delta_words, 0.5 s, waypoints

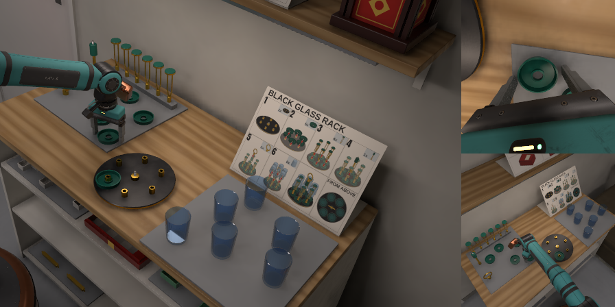R -306 1041 1320, 0 100 0, -94 0 33, 90. Base. Camera 1064, 7 63 77, 99 -11 0

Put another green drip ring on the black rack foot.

R right 0 ccw 1 close 17 B500500500
